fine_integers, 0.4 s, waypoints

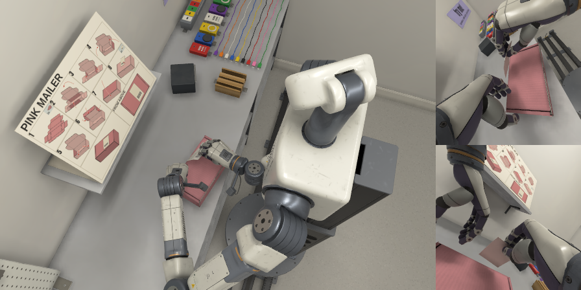R 372 -54 943, 68 -17 -71, 69 -18 70, 0, tips 15 42 123, 20 53 124, 4 52 124, -12 50 121, -27 52 109. L 407 66 903, -3 9 -100, -28 96 9, 51, tips 15 -14 124, 21 -80 126, 4 -79 125, -13 -81 122, -28 -83 109. Base. Camera 164 412 2122, 13 -40 -91, -94 -33 1
37180,-5389,94302,19419,15079,6238,0,1530,4171,12347,2042,5334,12430,402,5226,12392,-1186,4978,12093,-2703,5189,10923,40681,6619,90259,4371,-30946,-1425,5055,1498,-1401,12449,2084,-7971,12558,424,-7941,12508,-1275,-8084,12169,-2766,-8257,10931,0,0,0

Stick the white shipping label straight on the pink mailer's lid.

37322,-5573,92500,18381,16275,6118,0,1550,4892,12115,2011,4696,12161,436,4776,12144,-1183,4970,12093,-2709,5183,10923,40709,6607,90236,4370,-30946,-1425,5035,1519,-1412,12454,2084,-7951,12556,422,-7918,12557,-1278,-8063,12167,-2786,-8215,10904,0,-1,0
